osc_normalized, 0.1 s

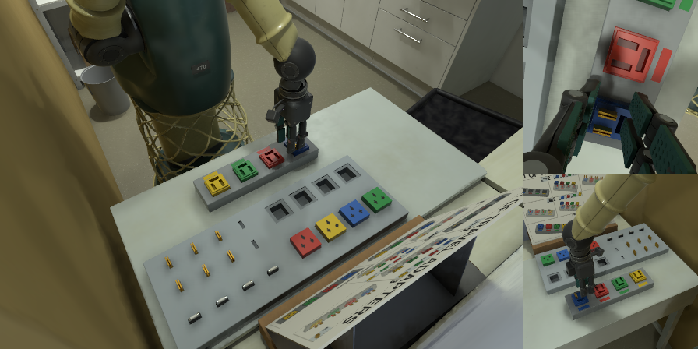R 571 67 89, -1 0 -100, -100 4 1, 34. Camera 1062 -315 705, -55 32 -77, 55 84 -4

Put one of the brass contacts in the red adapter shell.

[0.034, -0.045, 0.003, 0.000, 0.000, 0.000, 0.39]
